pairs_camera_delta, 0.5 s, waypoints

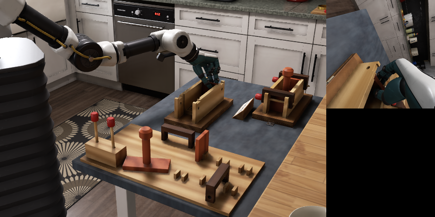R 174 -86 1443, 44 88 15, 53 -39 75, 14, tips 15 31 124, 24 59 125, 6 60 125, -10 43 56, -22 42 50. Base. Camera 638, -1 -90 -43

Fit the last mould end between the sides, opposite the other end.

position x=+0 y=+0 z=+0 grip=+23 thumb thumb_x=+0 thumb_y=-10 thumb_z=+0 index index_x=+0 index_y=+14 index_z=+0 middle middle_x=+0 middle_y=+13 middle_z=+0 ring ring_x=+0 ring_y=-2 ring_z=+9 little little_x=+1 little_y=-3 little_z=+8 | base forward=+0 left=+0 turn_left=+0.0
